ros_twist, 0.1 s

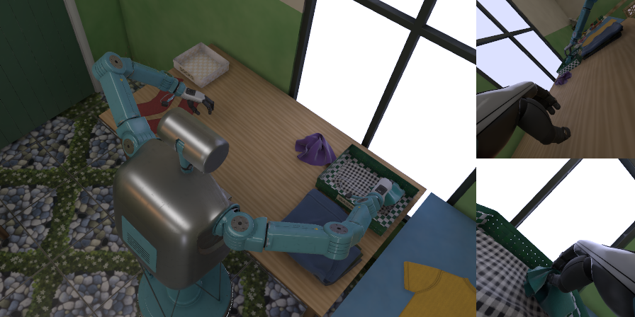R 729 -446 80, 55 -1 -84, 84 -1 55, 0, tips 15 44 122, 21 58 125, 4 58 125. L 479 335 122, 20 -27 -94, -56 76 -34, 40, tips 15 -19 124, 21 -74 126, 4 -74 125. Base. Camera -347 -609 1538, 43 38 -82, 69 -72 3

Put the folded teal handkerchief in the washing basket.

right_twist: {linear: {x: -0.067, y: -0.002, z: -0.053}, angular: {x: 0.01, y: 0.08, z: 0.04}}
right_gripper: {position: 0.000}
right_thumb: {thumb_x: 0.000, thumb_y: 0.000, thumb_z: 0.000}
right_index: {index_x: 0.000, index_y: 0.000, index_z: 0.000}
right_middle: {middle_x: 0.000, middle_y: 0.000, middle_z: 0.000}
left_twist: {linear: {x: 0.000, y: 0.000, z: 0.000}, angular: {x: 0.00, y: 0.00, z: 0.00}}
left_gripper: {position: 0.040}
left_thumb: {thumb_x: 0.000, thumb_y: 0.000, thumb_z: 0.000}
left_index: {index_x: 0.000, index_y: 0.000, index_z: 0.000}
left_middle: {middle_x: 0.000, middle_y: 0.000, middle_z: 0.000}
cmd_vel: {linear: {x: 0.000, y: 0.000}, angular: {z: 0.00}}
